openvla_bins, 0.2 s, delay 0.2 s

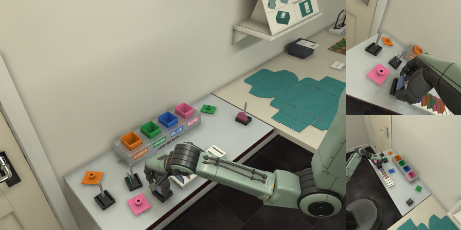R -46 240 964, 3 78 63, -56 -51 66, 41, tips 20 25 148, 31 89 150, 8 80 149, -13 52 68. Base. Camera 843, -4 -79 -62

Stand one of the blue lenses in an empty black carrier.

128 131 130 131 129 130 58 128 128 128 128 128 128 128 128 128 128 128 128 128 128 128
